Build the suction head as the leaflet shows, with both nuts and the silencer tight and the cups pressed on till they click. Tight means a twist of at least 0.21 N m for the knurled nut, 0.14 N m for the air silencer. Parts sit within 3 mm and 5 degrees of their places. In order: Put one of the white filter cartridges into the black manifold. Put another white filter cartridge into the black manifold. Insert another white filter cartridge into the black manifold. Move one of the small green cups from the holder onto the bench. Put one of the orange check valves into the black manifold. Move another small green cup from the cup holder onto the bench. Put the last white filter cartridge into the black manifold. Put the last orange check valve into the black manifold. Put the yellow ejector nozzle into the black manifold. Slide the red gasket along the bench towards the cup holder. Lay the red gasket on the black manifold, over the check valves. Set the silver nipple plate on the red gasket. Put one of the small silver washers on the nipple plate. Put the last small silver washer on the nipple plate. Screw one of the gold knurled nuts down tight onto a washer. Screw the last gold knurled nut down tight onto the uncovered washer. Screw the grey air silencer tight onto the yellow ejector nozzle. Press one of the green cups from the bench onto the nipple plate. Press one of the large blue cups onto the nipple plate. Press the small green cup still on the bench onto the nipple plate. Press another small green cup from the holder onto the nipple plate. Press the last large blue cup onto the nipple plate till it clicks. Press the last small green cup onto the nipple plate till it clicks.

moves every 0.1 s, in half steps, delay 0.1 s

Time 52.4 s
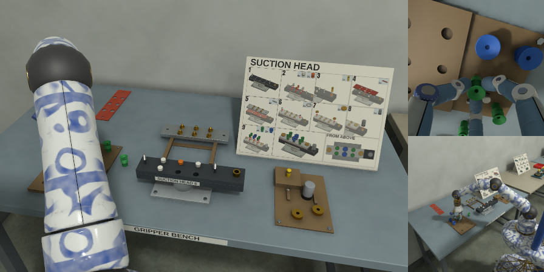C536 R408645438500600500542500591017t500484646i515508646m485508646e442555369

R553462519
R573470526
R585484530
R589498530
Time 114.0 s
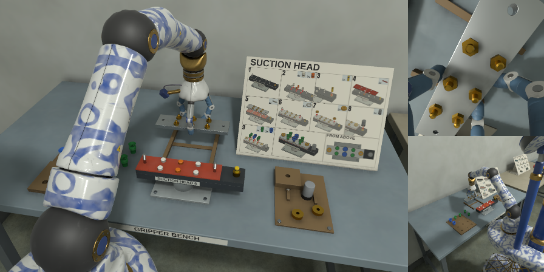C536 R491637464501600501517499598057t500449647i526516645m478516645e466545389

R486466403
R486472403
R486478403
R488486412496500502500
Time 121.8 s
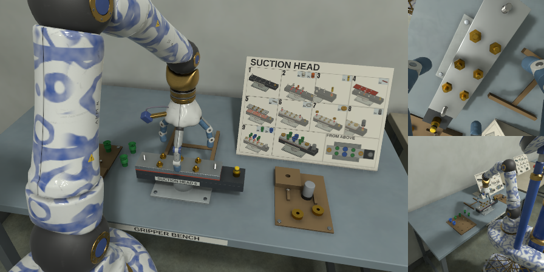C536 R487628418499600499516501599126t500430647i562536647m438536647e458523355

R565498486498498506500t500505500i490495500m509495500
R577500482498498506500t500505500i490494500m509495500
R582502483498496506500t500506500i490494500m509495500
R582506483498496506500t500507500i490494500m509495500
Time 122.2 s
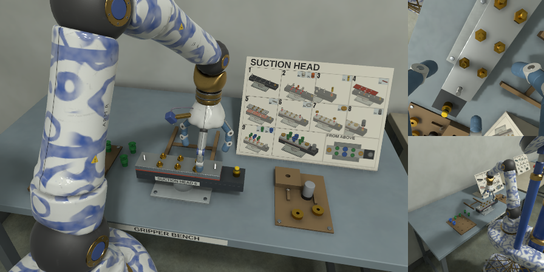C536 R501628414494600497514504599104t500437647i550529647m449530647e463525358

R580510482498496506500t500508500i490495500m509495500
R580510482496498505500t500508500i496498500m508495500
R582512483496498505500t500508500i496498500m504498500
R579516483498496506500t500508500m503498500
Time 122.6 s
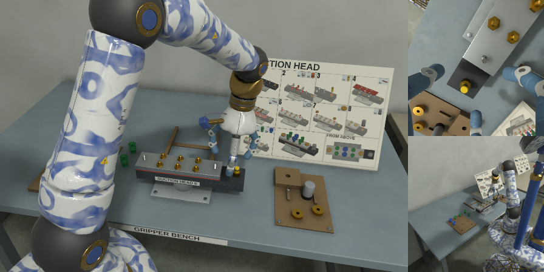C536 R518630410489599495511507599083t500447647i541524647m459524647e473529362

R579520483498496506500t500498499i497498499m503498499
R579522483498498506500t500505499i490494498m511493498
R576526484498498506500t500504500i500499500m501500500
R571532485498498503500t500509500i494496499m507496499
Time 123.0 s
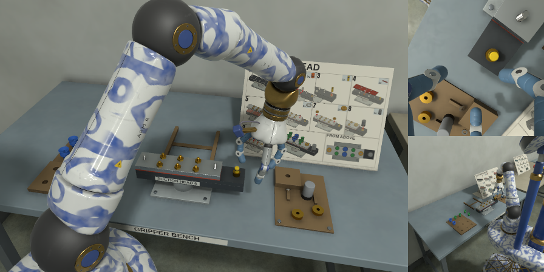C536 R535634407484598493509509599070t500452646i535520646m465520646e485537367

R555534488499498502500t500502501i505503501m495503501
R539534491499498502500t500499500m496502500
R524530495t500498500
R511524498500500500500i502501500
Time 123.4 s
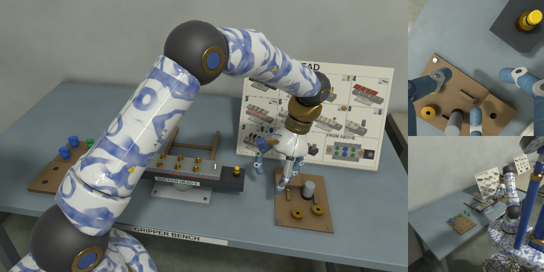C536 R546641404481598491507510599072t500455647i538522647m462522647e495546370

R503512500
hold
R500500500
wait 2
R500502500
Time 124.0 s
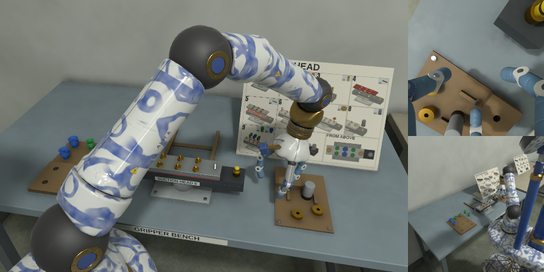C536 R547644404481598491507510599074t500455647i539522647m461522646e497548370

R501506498
R501510498501500498500
R500510500
R500508500
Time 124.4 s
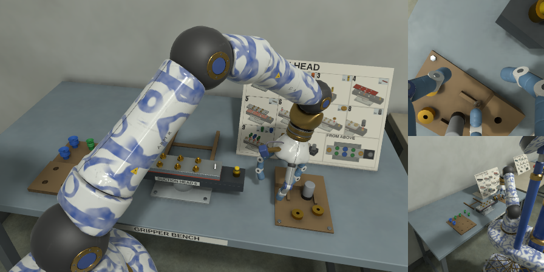C536 R547645404482598492507510599074t500455647i539522647m461522646e497548371

R500508500
R500508500
R500508500
R500508500
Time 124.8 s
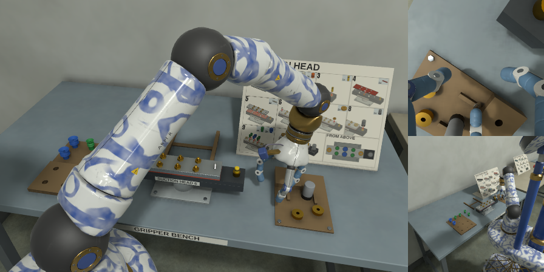C536 R547647404482598492507510599074t500455647i539522647m461522646e497548371

R500508500
R500506500
R500506500
R498506499
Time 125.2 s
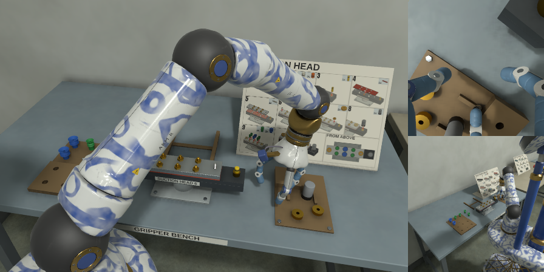C536 R547649404482598492507510599074t500455647i539522647m461522646e498549371

R498506499
R500500500
R500498500
hold
hold
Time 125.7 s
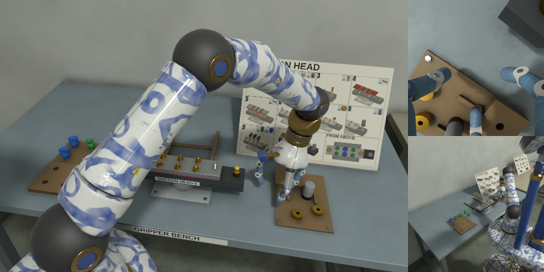C536 R548649404482598492507510599074t500455647i539522647m461522646e498549371

hold
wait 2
R498502499
R498504499
R500504497
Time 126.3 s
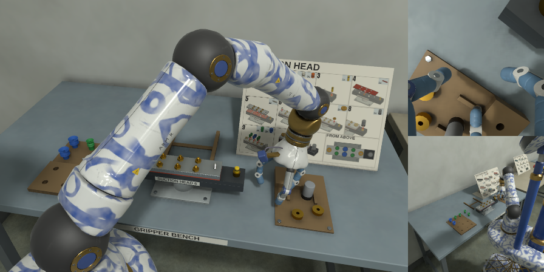C536 R547649404482598492507510599074t500455647i539522647m461523646e498549371

R498504496
R498504493m500500501
R498504493
R499502492
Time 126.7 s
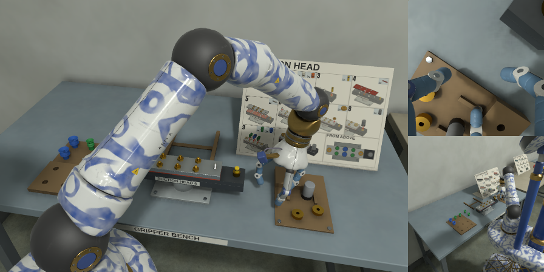C536 R547649403482598492507509599074t500455647i539522647m462523646e498549371

R497502490
R497504490m498500501
R499504492
R499502492
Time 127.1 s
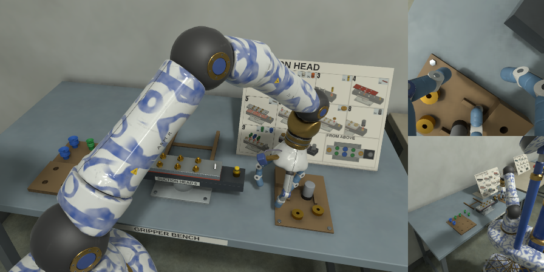C536 R547649401483598492507509599073t500455647i539522647m463523646e497548370

R498502493m497500501
Rm497500501
R500504497m497500501
Rm497500501
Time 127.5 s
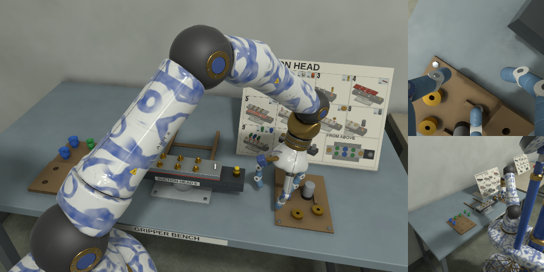C536 R547649400483598492507509599073t500455647i539522647m462522647e497547370

hold
Rm496500501
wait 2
R500504497
R501504496m495500501
hold
R502504497
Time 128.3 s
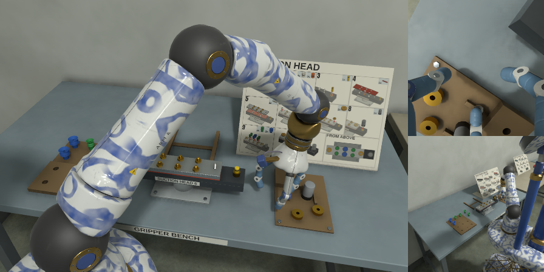C536 R547649400483598492507509599073t500455647i539522647m462522647e497547369

R502504497
hold
R501500498m495501500
R501496498
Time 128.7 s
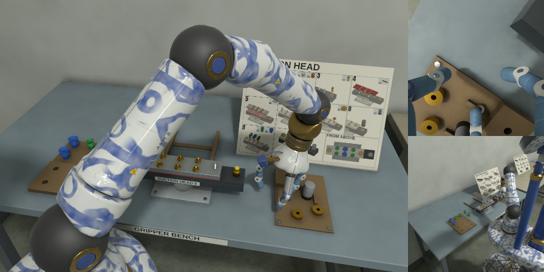C536 R547649400483598492507509599073t500455647i539522647m462522647e497547369

R501486498
R498478499m501500500
R500478500m503500500
R500482500
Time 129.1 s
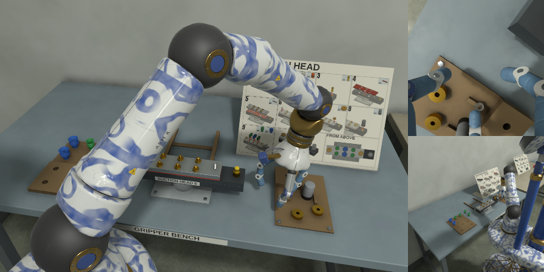C536 R547646399482598492507510599076t500455647i539522647m458523647e497546369

R500490500
hold
hold
R502496501501502498500t500501500i499500500m501499500
R503490502504502495500t500506494i494497493m506497494
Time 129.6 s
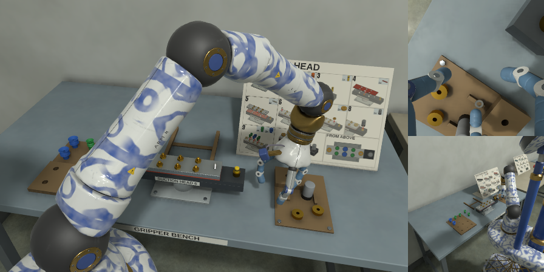C536 R547644399482598492507510599075t500455647i539522647m460523647e496545368

R506486505504504491500t500510490i490494487m511494488
R513486509504504491500t500512487i490494487m511494487
R521490515504504488500t500511491i491494492m509495491
R529500518505504486500i490495497m509495496
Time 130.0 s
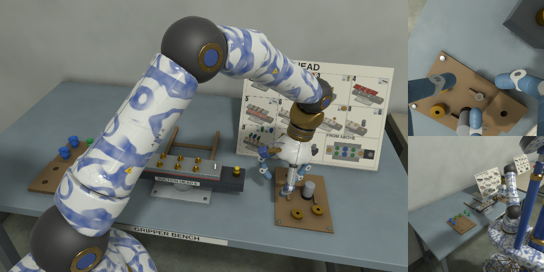C536 R549642401487599495510507599052t500466637i529517635m471517636e494543367

R529510518505506486500i490494500m509495499
R525518516505506489500t500502500i496498500m504497500
R518520513505504489500t500505500i496498500m504497500
R510520507504502491500t500506500m503498500
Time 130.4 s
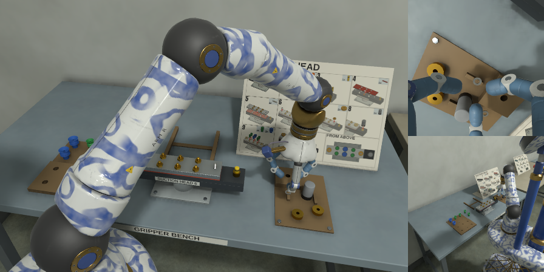C536 R555644405496600498514502599032t500473632i519511633m480512633e495545369

R503516502t500505500
R502512501t500504500i499499500
Rt500501499i496497498m504498498
Rt500501500i500499500m501500500
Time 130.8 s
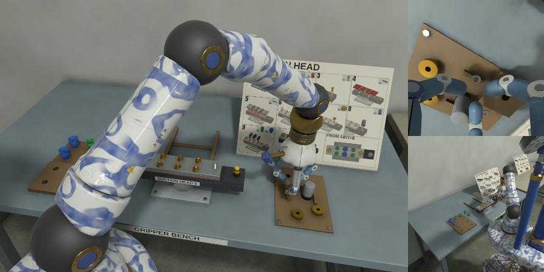C536 R556647406499600500515500599024t500479633i517510633m483510633e495545370

Rt500501500i501500500
Rm499501501
R500502500
R500506500501500498500
R500508500
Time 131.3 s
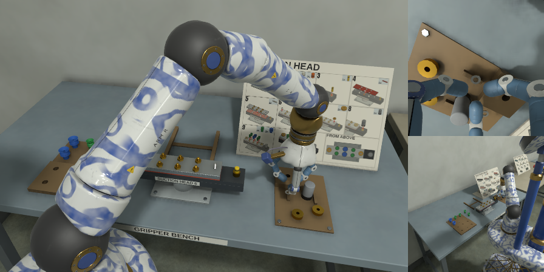C536 R556647406500600500515500599022t500480632i517509632m484510633e495546370

R500510500
R498512499
R500510500501500498500
R500510500
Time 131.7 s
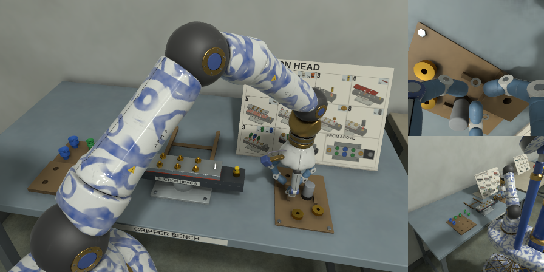C536 R556650406500600501515499599023t500480632i517509632m484510633e495546370

R500510500
R500510500
R500510500
R500510500
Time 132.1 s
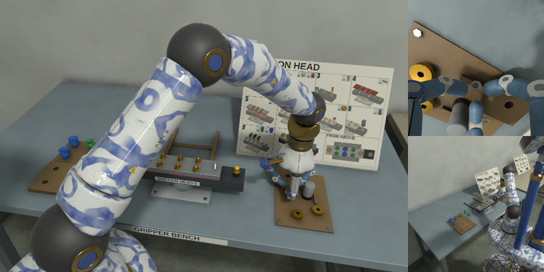C536 R556652406501600501515499599023t500480632i517509632m484510633e496547370

R500510500
R500510500
R500508500
R500508500
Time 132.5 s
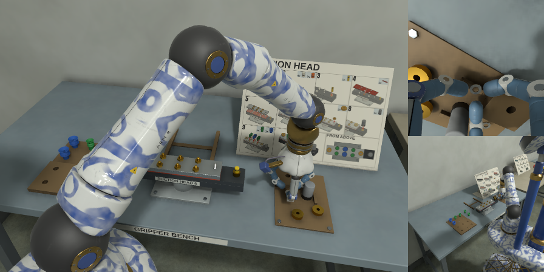C536 R556654406501600501515499599023t500480632i517509632m484510633e497548371

R500508500
hold
R500500500m499500500
hold
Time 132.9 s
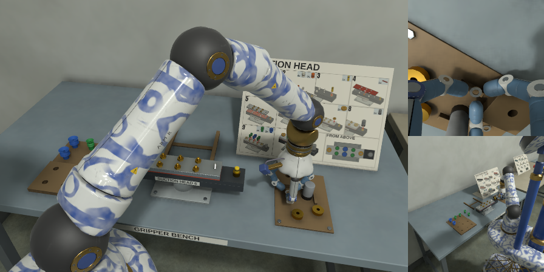C536 R556655406501600501515499599023t500481632i517509632m484509632e497548371

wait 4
R500500500500502500500t500502500i498499500m501500500
Rt500505500i496498500m504498500
Ri496498500
Rt500504500i496498500m504498500
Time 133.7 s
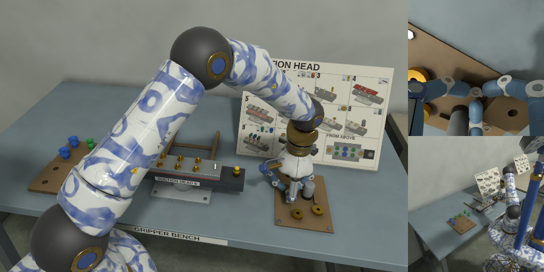C536 R556656406501600501516499599017t500484632i515508632m485508632e497548371

Rt500504500i496498500m504498500
Rt500504500i496498500m504498500
Rt500504500i496498500m504498500
Rt500500499i498499499m501499499
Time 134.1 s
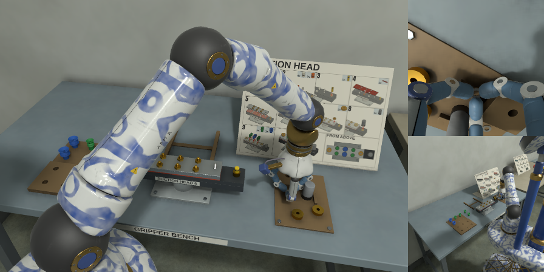C536 R556655406501600501516499599010t500488633i512506633m489507633e497548371

Rt500502497i496498496m504497496
Rt500503497i494497495m506496495
Rm506497496
R500498500
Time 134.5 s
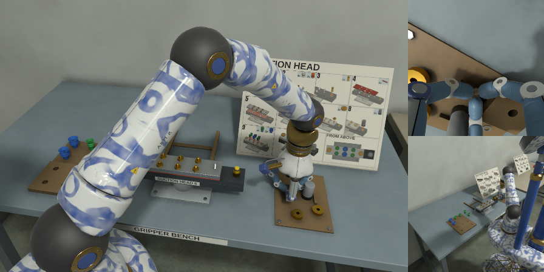C536 R556656406501600501516499599010t500487632i511506633m488506633e497548371

R500494500
R500486500i495497496
R500480500
R498472499500498500500
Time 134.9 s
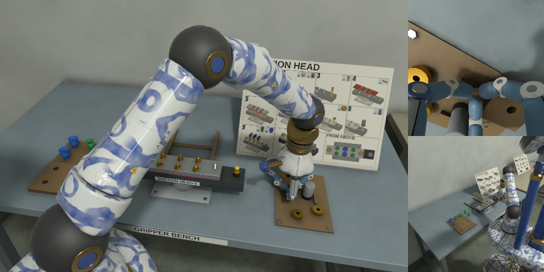C536 R557654406501600501516499599010t500487632i511506633m489506633e497548371

R490460500499494502500
R479450502499488502500
R458444504500484500500
R436442506500478500500
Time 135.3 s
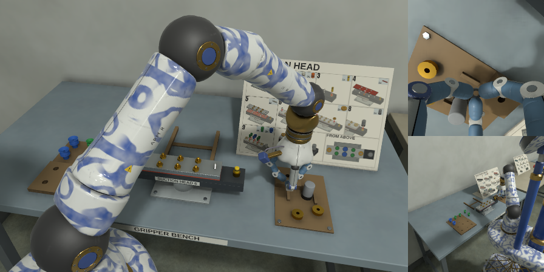C536 R553645406501600501510499600010t500487632i511506632m489506633e493543369

R418448507499474502500
R411458507499472502500
R405466508499470502500
R403472508498470503500
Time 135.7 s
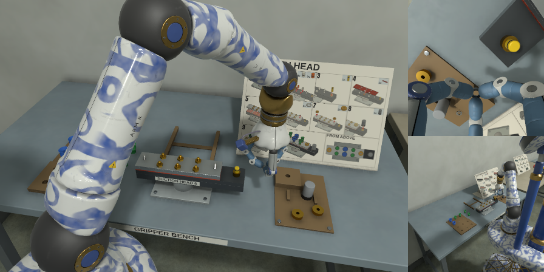C536 R536634408501600501490499600010t500487632i511506632m489506633e481533363

R403478508498472503500
R405484508499476502500
R418492507499482502500
R432498505499486502500
